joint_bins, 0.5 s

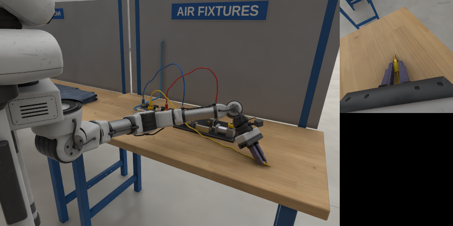R joints -25 79 73 68 -102 -70 -136, 891 -226 16, 9 -66 -74, -99 -14 1, 14. Torso joints 558. Camera 156 -655 490, 54 77 -35, 83 -56 2

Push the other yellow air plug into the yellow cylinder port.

131 142 125 124 130 113 138 0 128
